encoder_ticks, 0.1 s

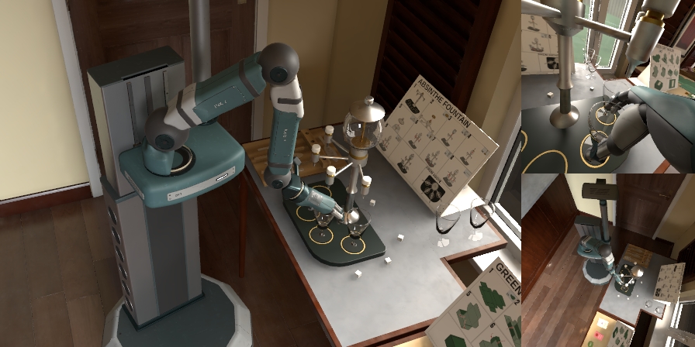R joints -56 47 136 -49 37, 283 387 118, -17 39 -90, 89 46 3, 80, tips 15 -1 125, 24 94 125, 6 94 126. Torso joints 706. Base. Camera 1185 -515 1415, -60 43 -67, 56 83 4
1412,2584,3597,1494,2465,80,15,-1,125,24,94,125,6,94,126,706,0,0,2048

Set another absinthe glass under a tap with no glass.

1428,2526,3636,1513,2468,80,15,-1,125,24,95,125,6,94,126,706,0,0,2048
